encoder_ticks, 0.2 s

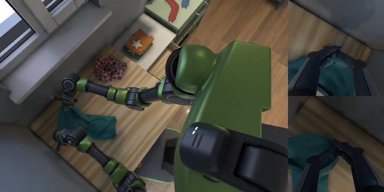R joints 3 19 81 45 -88 65, 664 -152 863, 44 11 -89, 26 -97 1, 0, tips 0 -5 145, 12 4 147, -12 4 147. L joints -28 10 91 -38 -55 -152, 613 55 867, 30 24 -92, 95 -10 29, 0, tips 0 6 145, 12 -4 146, -12 -5 147. Torso joints 646. Base. Camera 180 4 1918, 3 -28 -96, -98 -20 3
2078,2262,2965,2563,1042,2790,0,0,-5,145,12,4,147,-12,4,147,1728,2167,3079,1616,1426,315,0,0,6,145,12,-4,146,-12,-5,147,646,0,0,2048

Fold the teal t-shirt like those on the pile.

2079,2266,2949,2565,1061,2784,0,0,21,129,12,-17,136,-12,-17,135,1725,2178,3054,1599,1433,324,0,0,-19,129,12,15,136,-12,15,135,646,0,0,2048
